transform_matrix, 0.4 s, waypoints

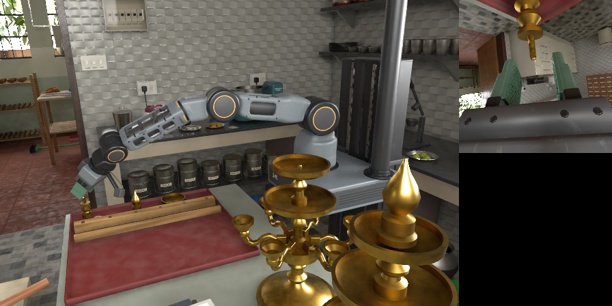R 787 -169 100, 55 -37 -74, 56 83 -1, 42. Base. Camera 727 946 528, -34 -89 -31, -93 37 -3
matrix: -0.622 0.556 0.552 0.787 0.410 0.831 -0.375 -0.169 -0.667 -0.007 -0.745 0.100; gripper: 0.042
base: 0.000 0.000 0.000

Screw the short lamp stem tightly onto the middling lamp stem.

matrix: -0.616 0.556 0.558 0.788 0.414 0.831 -0.370 -0.169 -0.670 0.003 -0.743 0.048
